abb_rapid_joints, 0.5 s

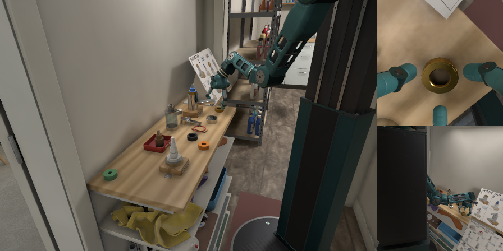R joints 96 24 78 34 -81 121, 94 -475 940, 0 0 -100, -81 59 0, 60, tips 0 -38 153, 33 19 153, -33 19 153. Torso joints 811. Base. Camera 756 523 1381, -39 -82 -43, -90 44 -3
MoveAbsJ [95.6,24.3,78.0,34.0,-81.0,121.4], vmax, fine, tool0;
g_MoveTo 60.0;
Set_thumb [0.0,-38.3,152.5];
Set_index [33.1,19.1,152.7];
Set_middle [-33.2,19.2,152.9];
Set_torso [811.1];
Set_base [0.0,0.0,0.0];

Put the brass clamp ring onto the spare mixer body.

MoveAbsJ [95.6,24.2,73.1,34.6,-76.8,118.5], vmax, fine, tool0;
g_MoveTo 57.3;
Set_thumb [0.0,-36.2,152.5];
Set_index [30.9,17.5,152.7];
Set_middle [-31.0,17.6,152.9];
